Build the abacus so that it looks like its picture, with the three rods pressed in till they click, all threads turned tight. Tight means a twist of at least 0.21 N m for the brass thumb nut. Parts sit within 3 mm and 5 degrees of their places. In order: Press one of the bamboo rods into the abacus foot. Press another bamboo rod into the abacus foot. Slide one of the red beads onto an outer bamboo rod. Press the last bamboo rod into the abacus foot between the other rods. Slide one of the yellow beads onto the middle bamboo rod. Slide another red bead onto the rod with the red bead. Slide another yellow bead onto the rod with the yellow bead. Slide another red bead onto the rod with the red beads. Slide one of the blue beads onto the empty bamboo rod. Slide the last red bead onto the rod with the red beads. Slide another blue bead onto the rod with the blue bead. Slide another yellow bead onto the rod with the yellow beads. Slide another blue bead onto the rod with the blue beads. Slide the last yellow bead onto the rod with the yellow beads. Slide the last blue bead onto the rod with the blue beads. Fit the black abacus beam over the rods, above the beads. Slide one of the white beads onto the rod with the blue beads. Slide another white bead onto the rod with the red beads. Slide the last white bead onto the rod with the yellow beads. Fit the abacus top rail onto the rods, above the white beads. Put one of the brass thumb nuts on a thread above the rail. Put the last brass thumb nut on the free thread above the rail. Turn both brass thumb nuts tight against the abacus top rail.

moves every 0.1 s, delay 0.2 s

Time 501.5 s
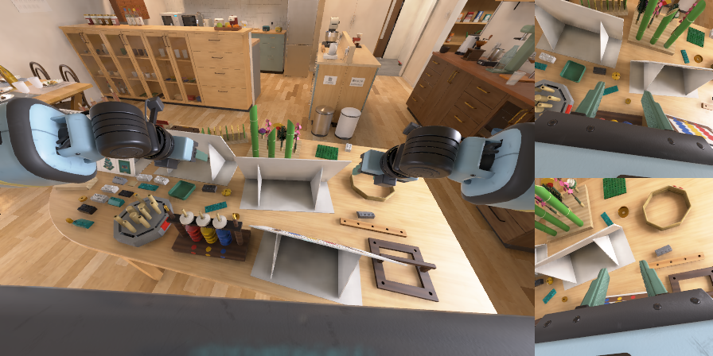C544 R575591347506581558596512473050e635541272 L451577352512575565598500481060e374540284 E503545

R524535499492526509500e498509502
R523536499491526509500
R523535500491526509500
R523536499492526509500
R522535499492526509500
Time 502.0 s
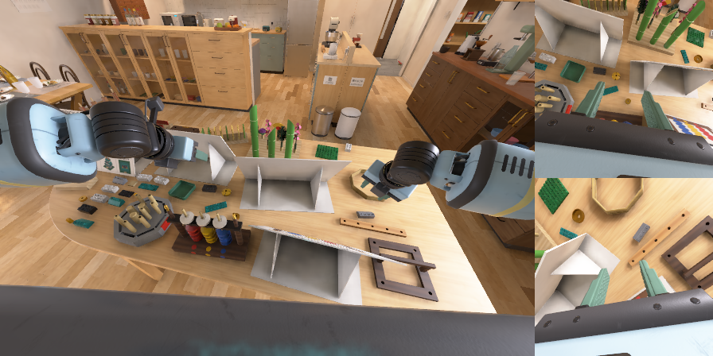C544 R588610347515591539567519429050e634547273 L451577352512575566598500481060e374540284 E503545

R522536499492527510500
R521535500492527510500
R521535499492526509500
R520534499492526509500e494512506
R521534499492526510500
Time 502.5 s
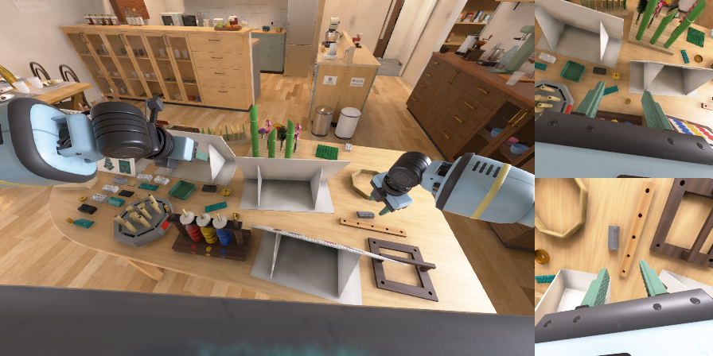C544 R600629347512598516521514403050e632555275 L451577352512575565598500481060e374540284 E503545

R520532500492525509500
R512520500495516505500
hold
hold
hold
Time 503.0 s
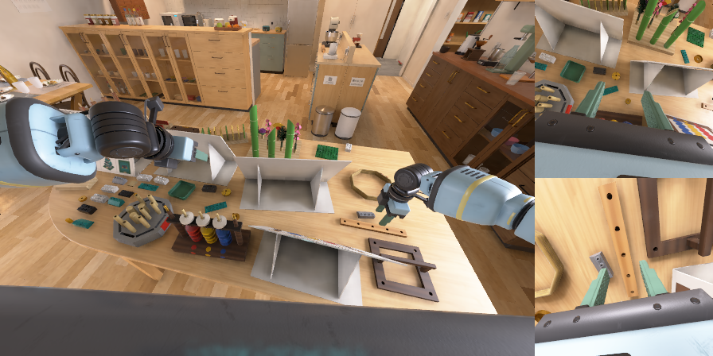C544 R610646346500600500477500403050e628562278 L451576352512575565598500481060e374540284 E503545

hold
hold
R500500501
R499500501
hold
hold
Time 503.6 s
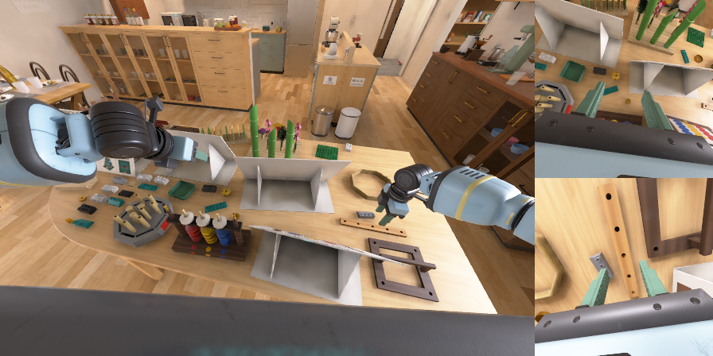C544 R610646346500600500477500403050e628562278 L451577352512575565598500481060e374540284 E503545

hold
R501516500500499501492
R501532500
R500537499
R500531500
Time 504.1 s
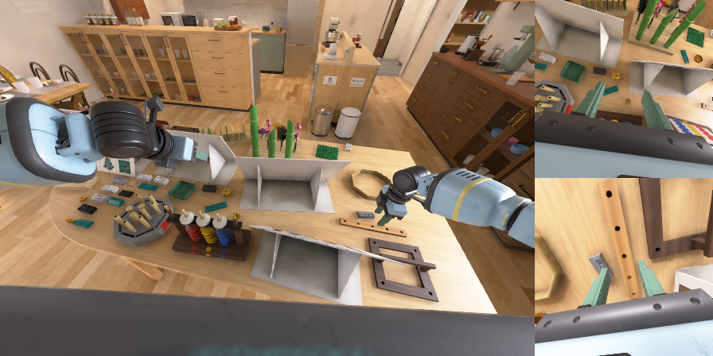C544 R610648347500600500477500403046e627563278 L451576352512575565598500481060e374540284 E503545

R500526500
R500522499
R499513500
hold
hold
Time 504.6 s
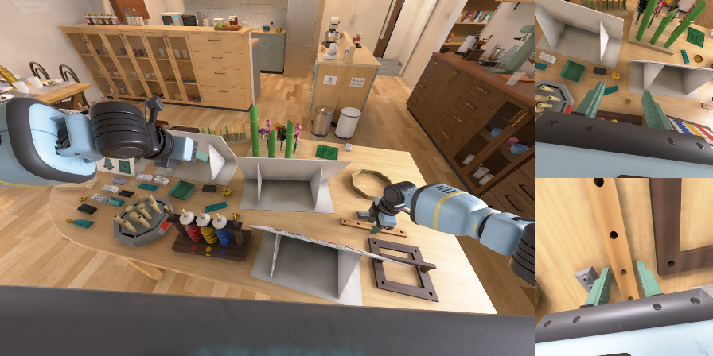C544 R610665346500600500478500403041e622572280 L451576352512575565598500481060e374540284 E503545

R500502500500499500460
R500502500500499500460
R500502500500500500465
hold
hold
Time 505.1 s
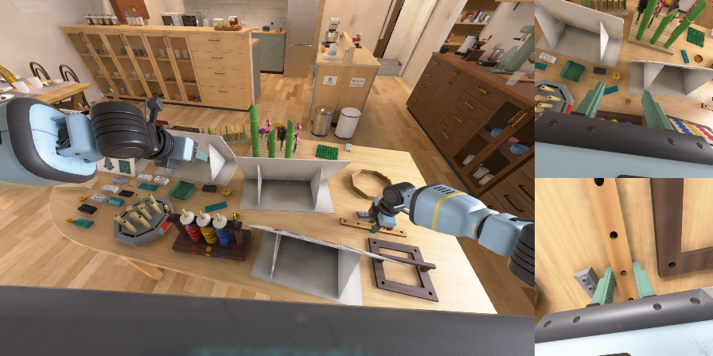C544 R610665347500600500478500402029e622572281 L451577352512575565598500481060e374540284 E503545

hold
R500479500e508485498
R499456500500499500500e517473494
R494444501503493499500e521469489
R487448497505487497500e519474487
R483448497507485496500e517475486
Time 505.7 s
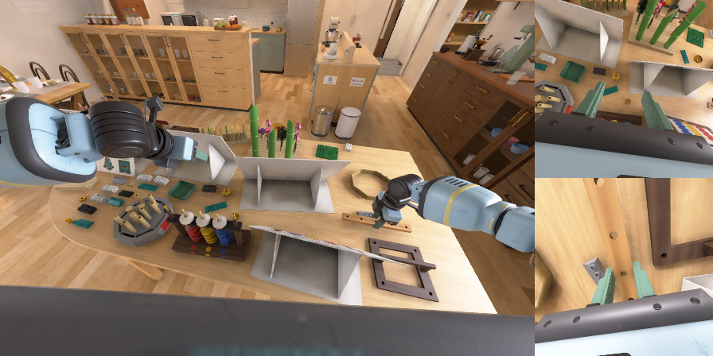C544 R610653346500600501480501402029e625567279 L451576352512575565598500481060e374540284 E503545

R481447498508484496500
R481450497507483496500
R481450497507484496500
R480450497507484497500
R480449498508483496500
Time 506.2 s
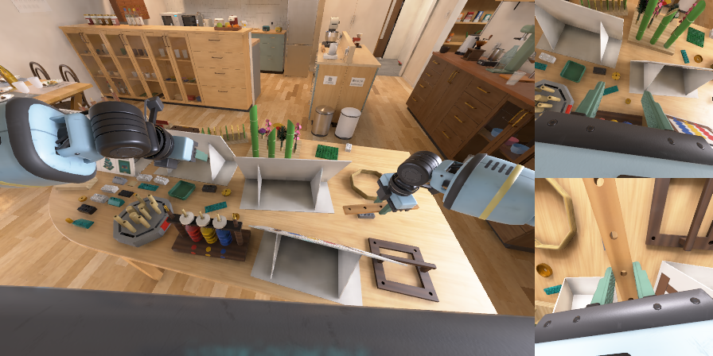C544 R601628345505599514507514401029e634554272 L451576352512575565598500481060e374540284 E503545

R480449497507484496500e504481495
R481449497507484496500e503480496
R480450497507484496500
R480451497507483496500
R480449498508483496500
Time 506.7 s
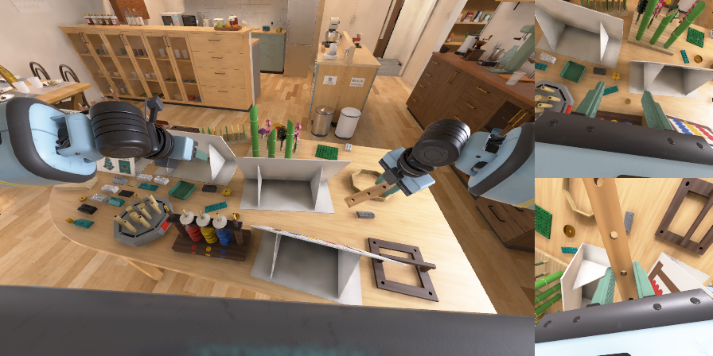C544 R589598343505595531540526412029e637544269 L451577352512575565598500481060e374540284 E503545

R481452497507485497500
R488470498504491498500
hold
R499500501
hold
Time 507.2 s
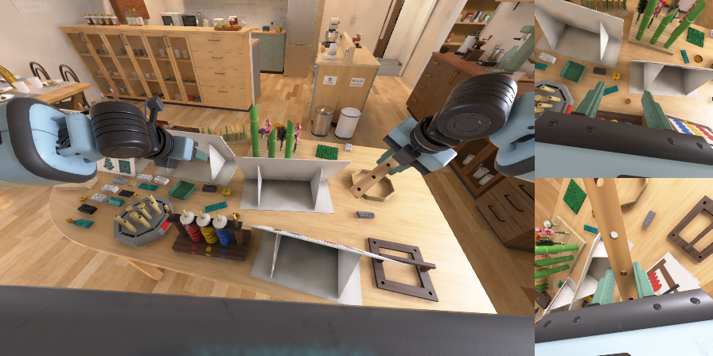C544 R581577342502591542561532428029e637538269 L451577352512575565598500481060e374540284 E503545

R500500500
B500502498
B499505496
B498508492
B498510489
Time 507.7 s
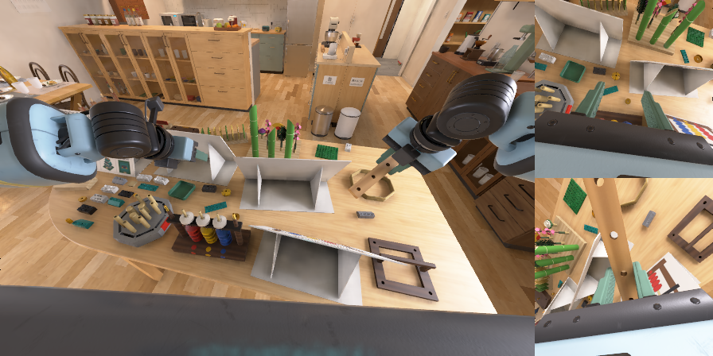C544 R581577342502591542561532428029e636538269 L451577352512575565598500481060e374540284 E503545

B497513486
B497516483
B497519480
B496522477
B495525475
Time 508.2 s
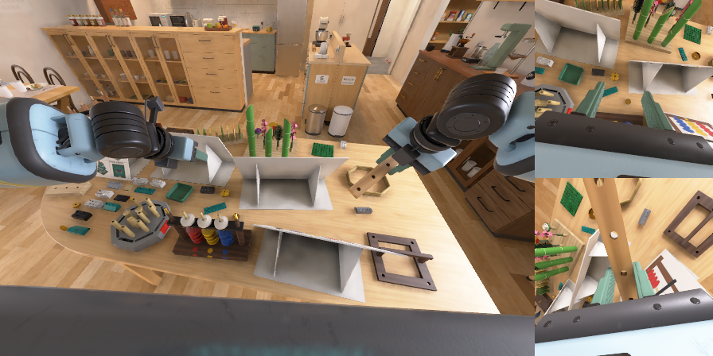C544 R581577342502591542561532428029e637538270 L451577352512575565598500481060e374540283 E503545

B495527472
B495529469
B495531467
B494533466
B494534464
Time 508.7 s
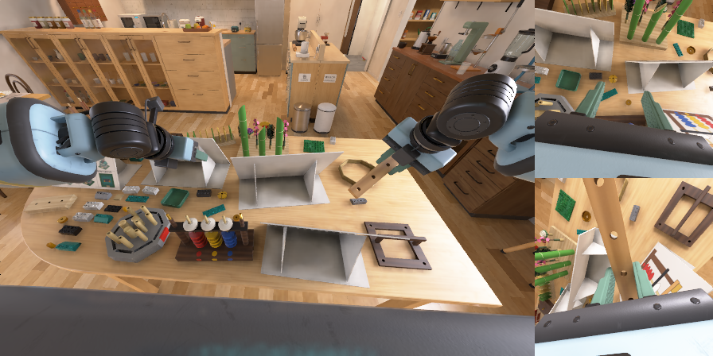C544 R581577342502591542561532428029e638538271 L451577352512575565598500481060e375540283 E503545

B494536462
B494538461
B493539460
B493539459
B493540458
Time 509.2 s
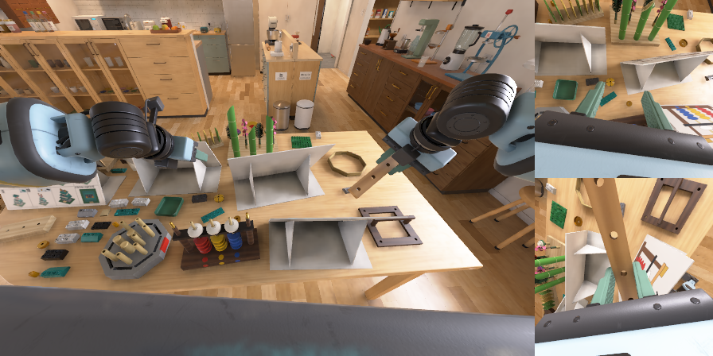C544 R581577342502591542561532428029e638538271 L451577352512575565598500481060e375540282 E503545

B493540458
B493540458
B494540458
B494540458
B494539459
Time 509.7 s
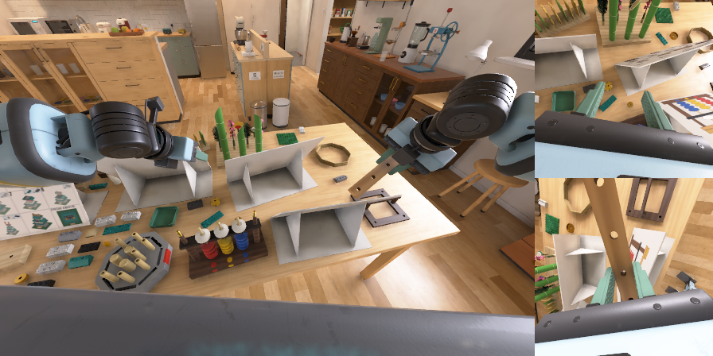C544 R581577342502591542561532428029e638538271 L451577352512575565598500481060e375540282 E503545

B493538460
B493537461
B494536463
B494534464
B494532466
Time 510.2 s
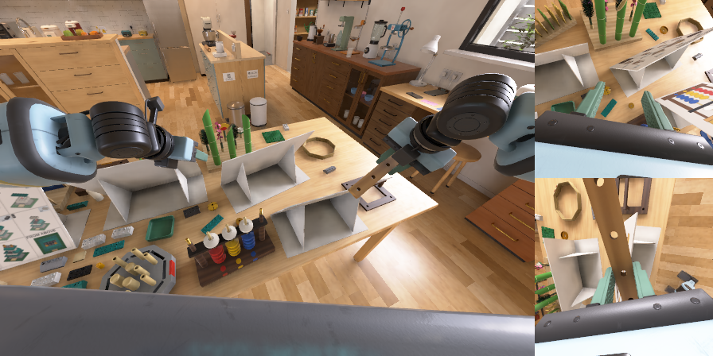C544 R581577342502591542561532428029e637538269 L451577352512575565598500481060e374540284 E503545

B495531468
B495529470
B495526473
B496523475
B496521477
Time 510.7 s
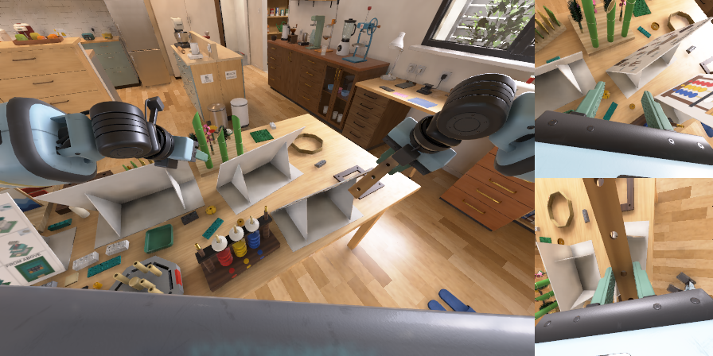C544 R581577342502591542561532428029e638538271 L451577352512575565598500481060e375540283 E503545

B496519480
B497516484
B498513487
B498510490
B498507492
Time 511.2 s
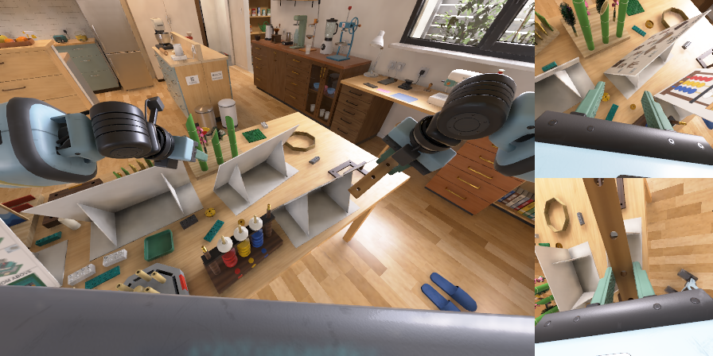C544 R581577342502591542561532428029e637538270 L451577352512575565598500481060e375540284 E503545

hold
hold
hold
hold
hold
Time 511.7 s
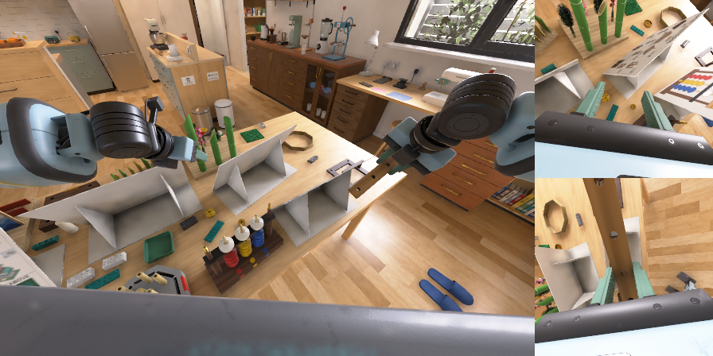C544 R581577342502591542561532428029e637538269 L451577352512575565598500481060e374540284 E503545

hold
R479503493498500500500 L488498500
R459506486495500500500 L476496501
R449507483494499500500 L469496501
R448507484494499500500 L471496501
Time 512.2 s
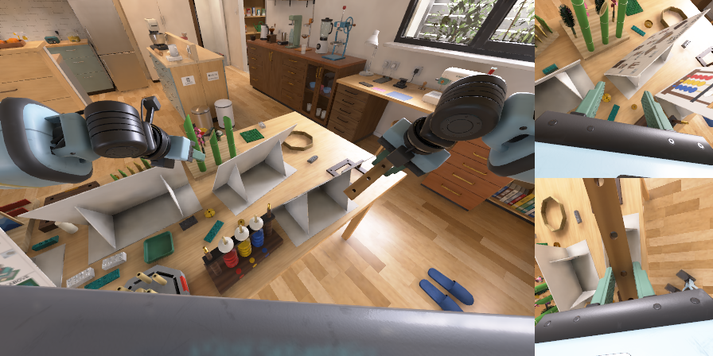C544 R575578340502592540561531427029e635537271 L448576352512575565598500481060e372540283 E503545

R450508484494499500500e471495532 L483497501
R451508484494499500500e469494531
R451507484494499501500
R450507483494500501500
R449507483494500500500
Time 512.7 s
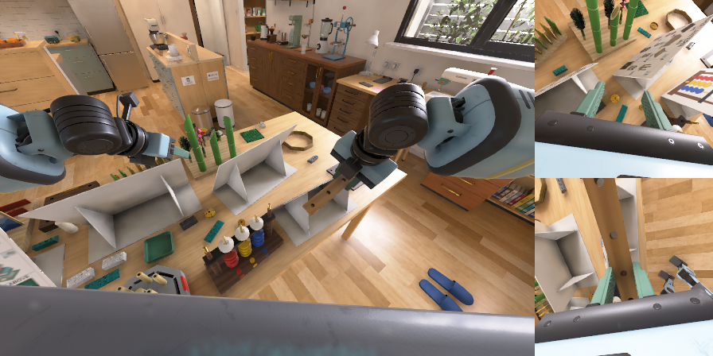C544 R548582332501595530562523425029e621536288 L439575353512575565598500481060e367540274 E503545

R450507484494499500500
R451507484494499501500
R451507484494499501500e456500519
R451507483494499500500
R451507483495499500500
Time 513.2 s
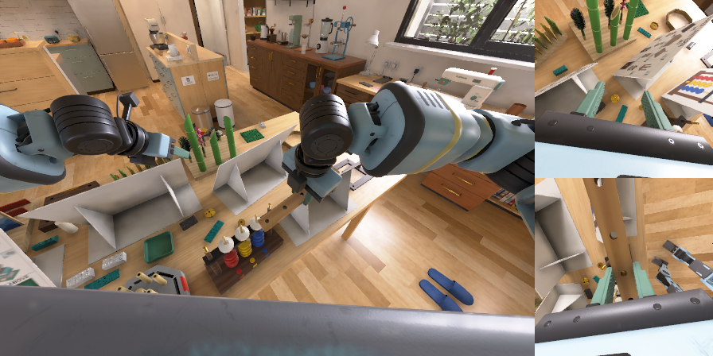C544 R521585323501598519562514423029e599536302 L439575353512575565598500481060e367540274 E503545

R451507484495499501500
R453509485494500501500
R462517487494500500500
R473527490495499500500
R485538494495499501500
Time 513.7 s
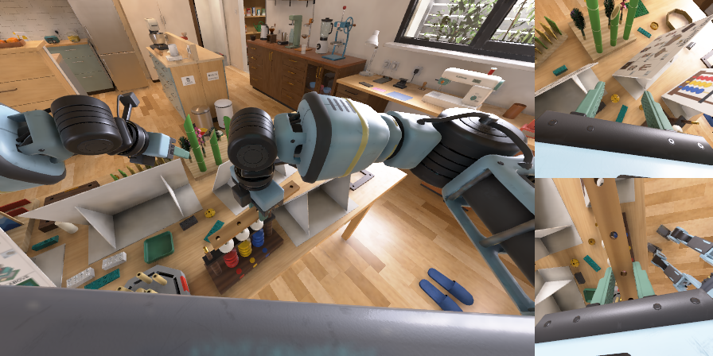C544 R495590314501600508563506423029e574538309 L439575353512575565598500481060e368540274 E503545

R495543497495499501500e496524500
R499529499497500501500
R500509500
R500500500500500500500
hold
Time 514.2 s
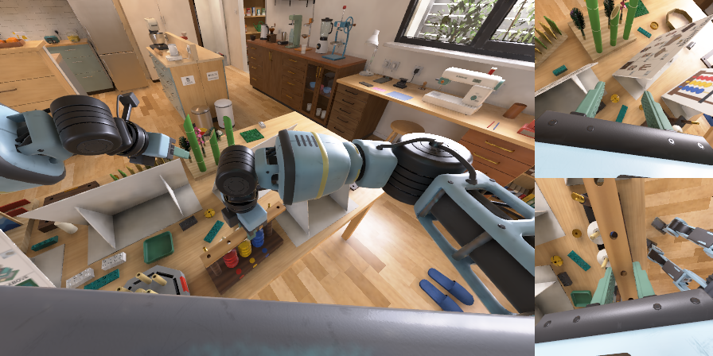C544 R489607312500600500564500423029e566549309 L439575353512575565598500481060e367540274 E503545

R498500502
R488503514499500500500
R479506525498499501500
R484509519
R494510507
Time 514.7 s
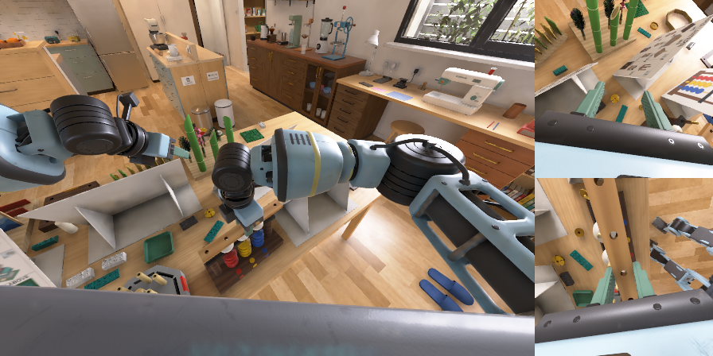C544 R486608316500600499564499423029e563549309 L439575353512575565598500481060e367540274 E503545

R500510501
R500510499
R500510500
R500509500
R500508500
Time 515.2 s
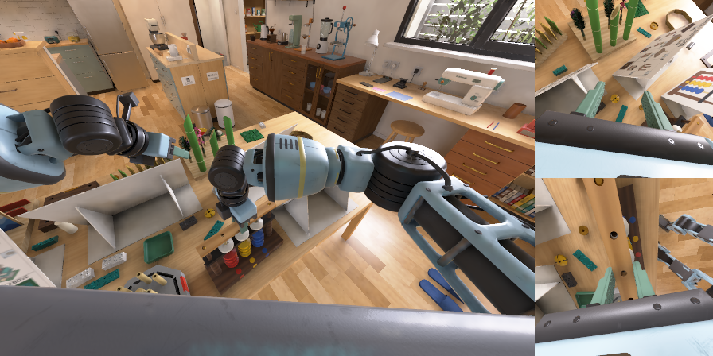C544 R483613319499600499564500423029e559553309 L439575353512575565598500481060e367540274 E503545

R500508499
R500505499
hold
hold
R500502500499500500515
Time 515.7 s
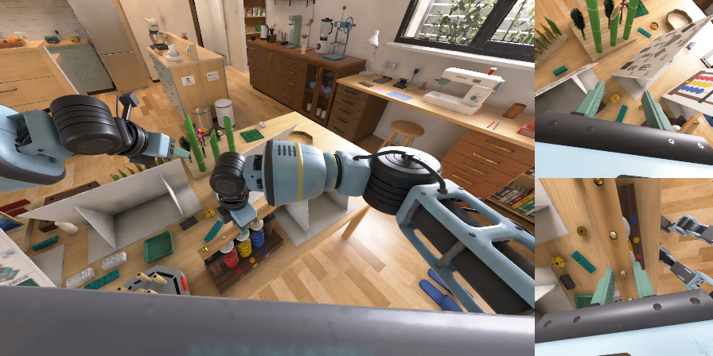C544 R483617319499600499564500424029e559555309 L439575353512575565598500481060e367540274 E503545

hold
hold
hold
R502489500
R504470501500499500500
R514461505503496499516e513473503 L505509500498495499490
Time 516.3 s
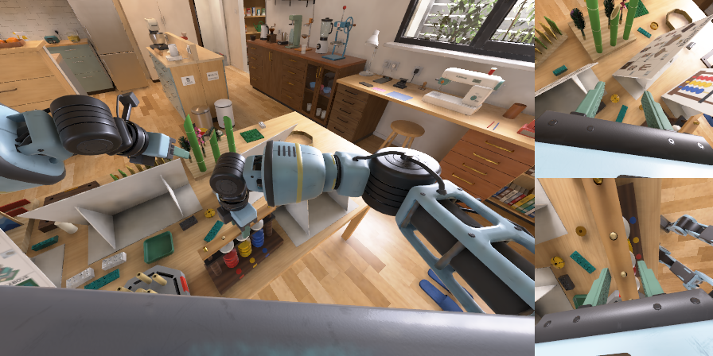C544 R483617319500600498564499424044e559555309 L439575353512575565598500481060e367540274 E503545

R530467510508490497500 L513526500493486496500
R542476514511486495500 L520539501489480494500
R546479517512485495500 L523542501488478494500
R547479517512485495500 L523542500489478494500e528511532
R546478516512485495500 L522542499489478494500
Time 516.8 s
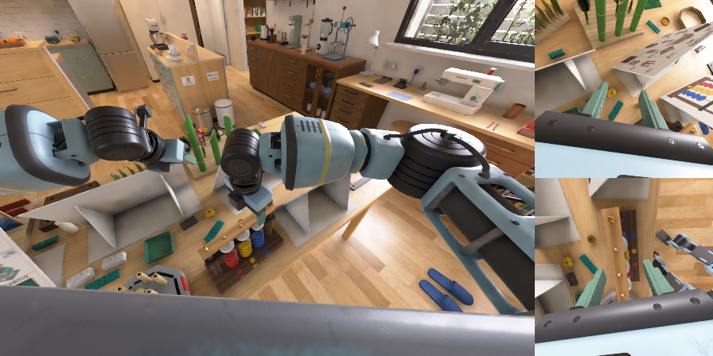C544 R495601323503600509574504433060e569544310 L444584353506580560600494499050e373543282 E503545

R545478515511485495500 L521540499489478494500
R546478516511485495500 L523541499489477494500
R546478516512485495500e544483481 L523541499489478493500
R546477516512485495500 L523541499488478493500
R545478516512485495500 L523540499489478494500
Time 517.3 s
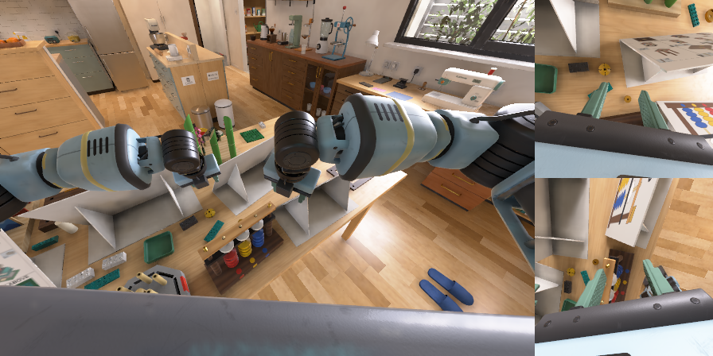C544 R520590332505595531590509458060e592534305 L456607353494591541590487541050e389551298 E503545

R545481516512485495500 L524541498489478494500
R546483516512485495500 L524541499489478493500
R547488516512485495500 L524540499489478493500
R547493516512485495500 L525540499489478494500
R548496516512485495500 L525540499489478494500
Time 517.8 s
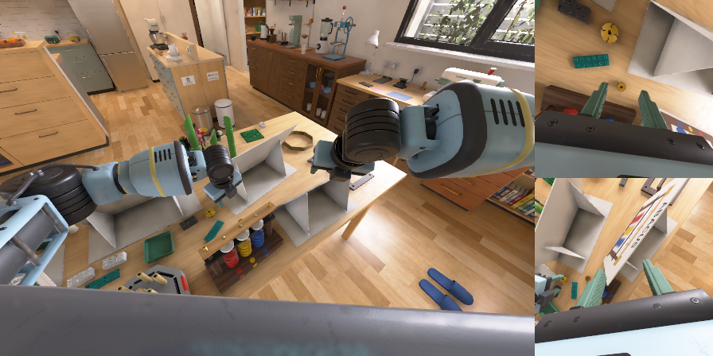C544 R544579340501585553599507487060e617530290 L468629352494598518563490577050e405564305 E503545

R537498512509488496500 L519530499492483495500
R518499506 L509514499496492497500e510506501
hold
R499500500
R500500500500500500500
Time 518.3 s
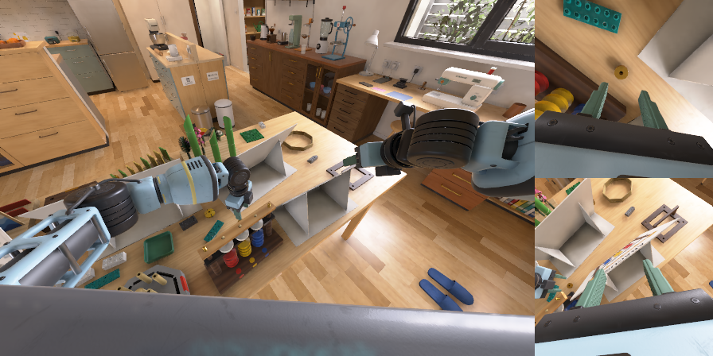C544 R564577347493575566600500510060e634535273 L479646352500600499535501594050e418575307 E503545

hold
hold
hold
L496516499
L493531498
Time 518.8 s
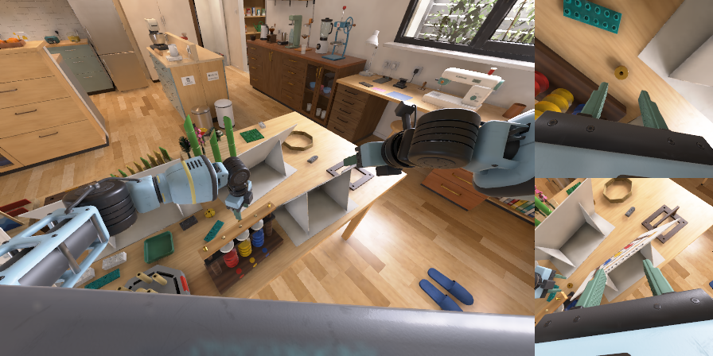C544 R564576347493575566600500510060e634535272 L479646352500600500535500594050e418574307 E503545

R500501500 L493535497501500501500
L496528499
L498525499
L499522499
L500512500
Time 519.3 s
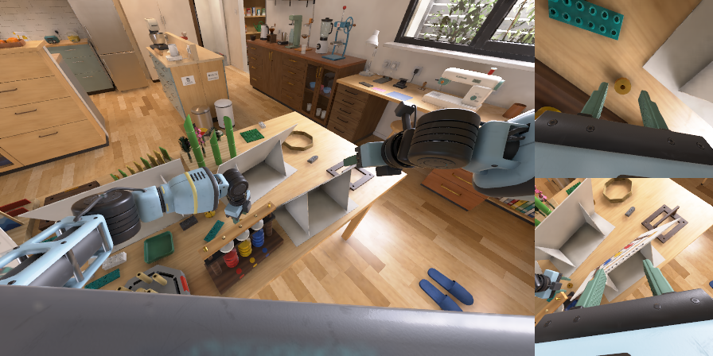C544 R564577347494575566600500510060e634535272 L476658351500600501535500594050e419580304 E503545

L500504500
hold
L500500500500500500460
L500500500500500500460
L500500500500500500460
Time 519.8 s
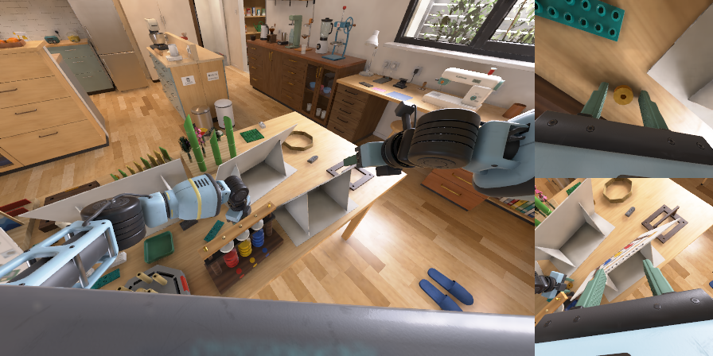C544 R564576347494575566600500510060e634535272 L476664351500600501535500594050e421583303 E503545

L500500500500500500465
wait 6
L501500500
hold
hold
hold
L500476500
L501453500e484477508
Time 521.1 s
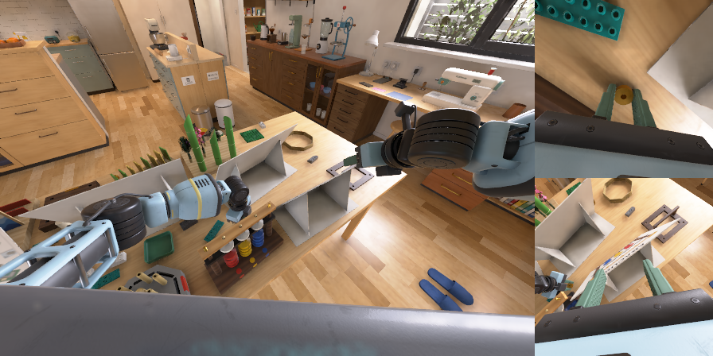C544 R564577347494575566600500510060e634535272 L476664351499600501535500594027e421583303 E503545

Re500496500 L500443501e483472509
L500446499499500500500e486475507
L499443500e488474505
L498443500500498499500e488474504
L495444500504492498500
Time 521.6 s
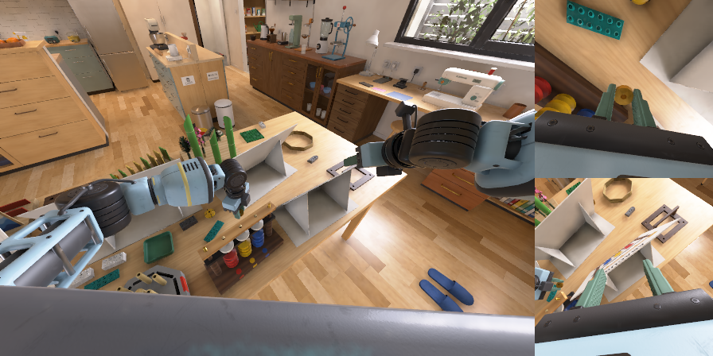C544 R564576347494575566600500510060e634534272 L476646351500600501535499594027e414573306 E503545

L490447499508486497500
L486446499511483496500
L484448499511483495500
L480450498510483495500
L476452497510483496500
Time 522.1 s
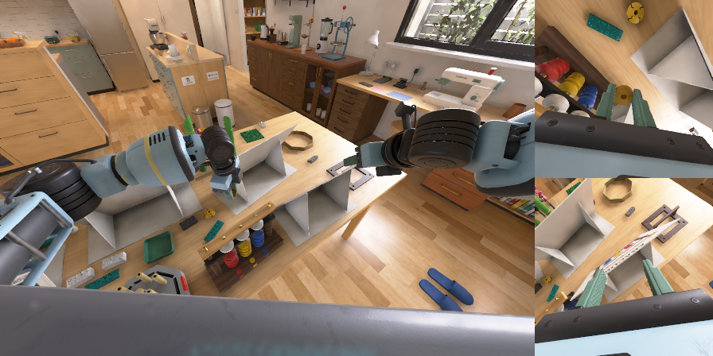C544 R564576347493575566600500510060e634534272 L472613350503599512518488598027e403561305 E503545

L471454496510483496500e470480484
L468455495511483496500e470480481
L466457494510482495500e471482479
L468459495510483496500
L479475497506490498500
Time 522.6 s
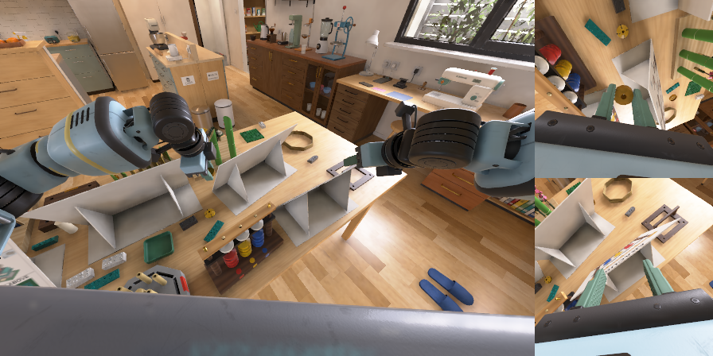C544 R564576347493575566600500510060e634534272 L458588349504594533485468594027e388551297 E503545

hold
hold
hold
hold
hold
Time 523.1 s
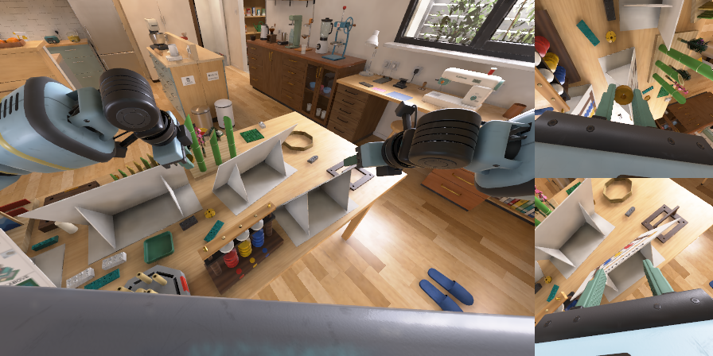C544 R564576347494575566600500510060e634534272 L449576347502591542469461587027e381546291 E503545

B500500502
B499501508
L500500500 B498503517
B496504527
B495505536
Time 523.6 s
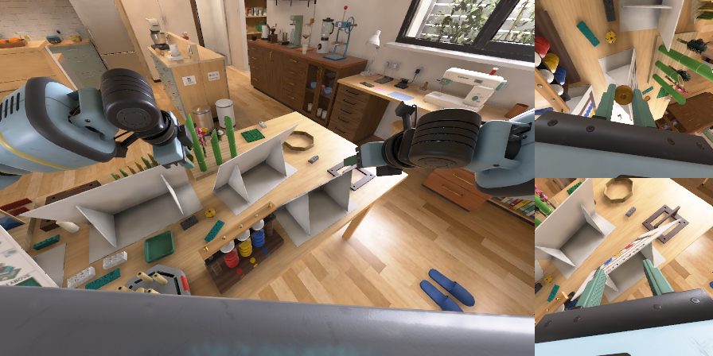C544 R564576347493575566600500510060e634534272 L450577347502591542470461587027e381546291 E503545

B493506544
B492508552
B491509559
B491510564
B490510570
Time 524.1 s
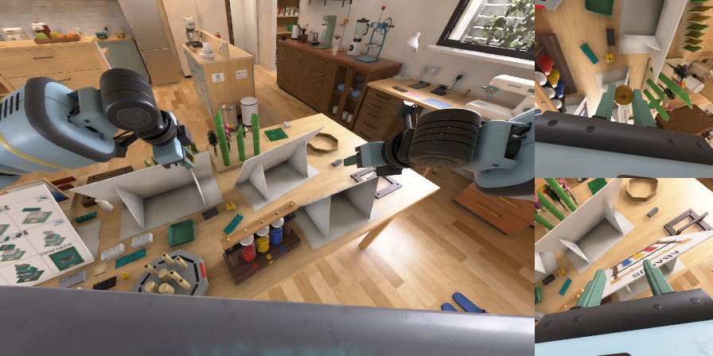C544 R564576347493575566600500510060e634534272 L449576347502591542470461587027e381547291 E503545

B489510574
B488511578
B488512581
B488512583
B488512582
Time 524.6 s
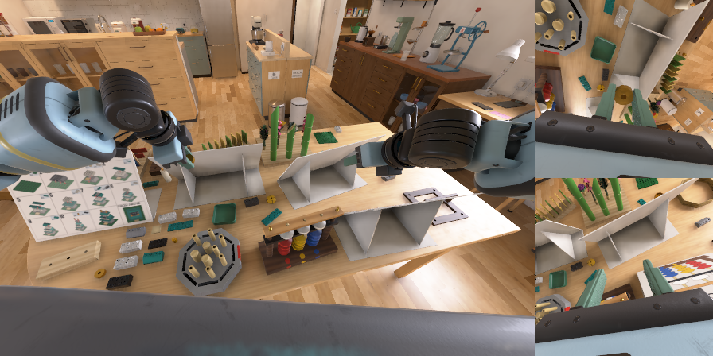C544 R564576347494575566600500510060e634534272 L449577347502591542470461587027e381547291 E503545

B488512581
B488511580
B489511577
B489511574
B490510569
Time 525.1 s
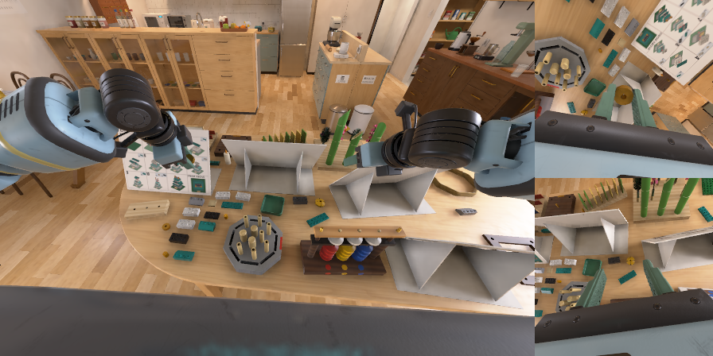C544 R564576347494575566600500510060e634534272 L450577347502591542470461587027e381547291 E503545

B491509562
B492508556
B493507550
B494506542
B495505533
